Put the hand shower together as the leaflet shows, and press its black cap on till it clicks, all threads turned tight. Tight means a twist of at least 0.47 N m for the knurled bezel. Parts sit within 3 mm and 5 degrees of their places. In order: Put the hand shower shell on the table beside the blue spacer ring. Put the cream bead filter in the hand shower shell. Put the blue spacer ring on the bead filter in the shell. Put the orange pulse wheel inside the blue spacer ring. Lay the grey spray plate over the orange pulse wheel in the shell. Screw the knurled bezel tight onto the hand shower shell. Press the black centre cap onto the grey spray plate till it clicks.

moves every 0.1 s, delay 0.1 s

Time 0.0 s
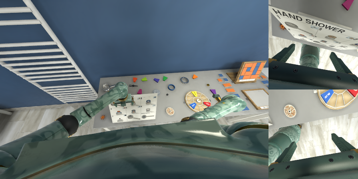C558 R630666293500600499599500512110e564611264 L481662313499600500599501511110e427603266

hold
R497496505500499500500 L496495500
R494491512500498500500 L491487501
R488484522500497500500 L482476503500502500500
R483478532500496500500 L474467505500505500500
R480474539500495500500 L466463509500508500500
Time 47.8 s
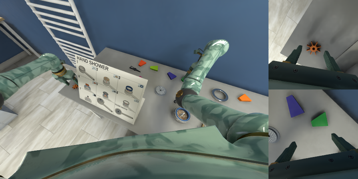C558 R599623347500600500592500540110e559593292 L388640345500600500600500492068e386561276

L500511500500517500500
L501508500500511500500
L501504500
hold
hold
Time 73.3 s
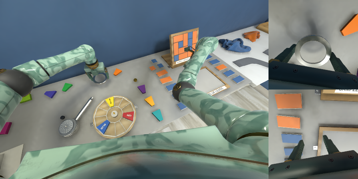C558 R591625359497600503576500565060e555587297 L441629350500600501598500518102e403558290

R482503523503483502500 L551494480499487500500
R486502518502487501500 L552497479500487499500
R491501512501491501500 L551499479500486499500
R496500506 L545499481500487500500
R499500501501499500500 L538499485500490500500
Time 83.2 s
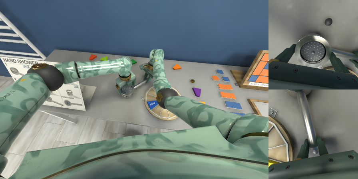C558 R524644355479597485444500583025e536589291 L487634331500600500580500560102e426560297

hold
L500504499
R500499500
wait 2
L500501499
L500498499
L500496498
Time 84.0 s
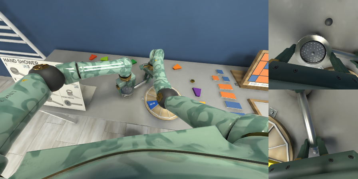C558 R524644355479597485444500583025e536589291 L487634331500600500580501560102e426561297

hold
L500497499
hold
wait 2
L501501499
L501503499
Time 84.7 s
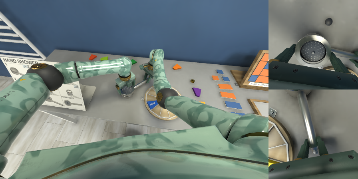C558 R524644355479597485444500583025e536589291 L487633330500600500580500560102e426560297

L501505499
L500506499
L500504499
hold
hold
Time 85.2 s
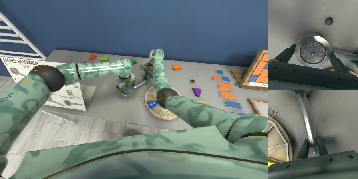C558 R524644355479597485444501583025e536589291 L488635330500600500580500560102e426561297

L500501499500523500500
L500501499500546500500
L500501499500557500500
L500502499501557500500
L500502499501558500500
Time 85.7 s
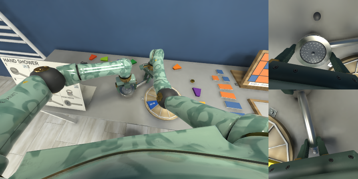C558 R524644355479597485444501583025e536589291 L488635330500600500600500503102e426564296

L500501499500558500500
L499501500500558500500
L499501500500559500500
L499501499500558500500
L500502499501558500500
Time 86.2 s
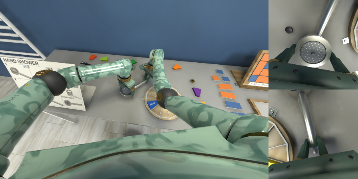C558 R524644355479597485444501583025e536589291 L488635330500600500562500421102e426566295

L500501500501558500500
L500501500501558500500
L499501500501558500500
L499501500501558500500
L499501500501558500500
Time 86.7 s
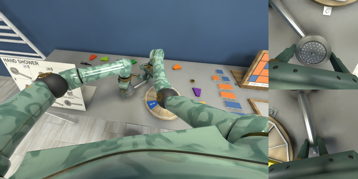C558 R524644355479597485444500583025e536589291 L488636330500600499464499407102e426568294

L500501500502557500500
L500501500502557500500
L500501500501558499500
L500501500501558499500
L500501500501559499500
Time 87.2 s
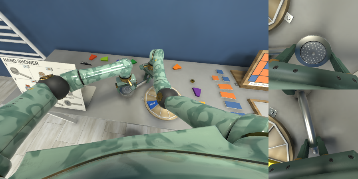C558 R524644355479597485444501583025e536589291 L488636330499600500400499493102e426570293

L500501500500558499500
L500501500500558499500
L500501500500558499500
L500501500500556499500
L500501500500546499500
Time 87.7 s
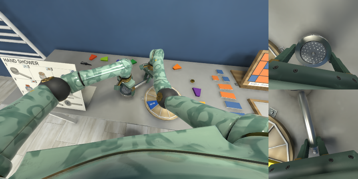C558 R524644355479597485444501583025e536589291 L488636330499600500435499576102e426572293

L500501500500533499500
L500501500500519500500
hold
hold
hold
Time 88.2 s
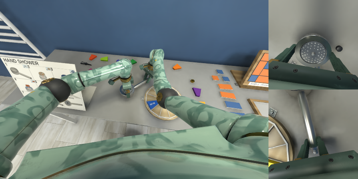C558 R524644355479597485444501583025e536589291 L488636330500600500480500598102e426573292

L500501500500500500510
hold
hold
hold
L500499499500489500500
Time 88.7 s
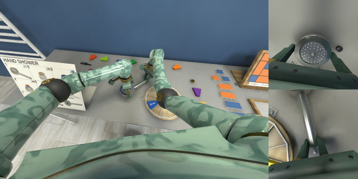C558 R524644355479597485444500583025e536589291 L488636330500600500480500598110e426573292

L500500499500468500500
L500500499499452500500
L500499500499446500500
L500499500500446500500
L500499499500445500500
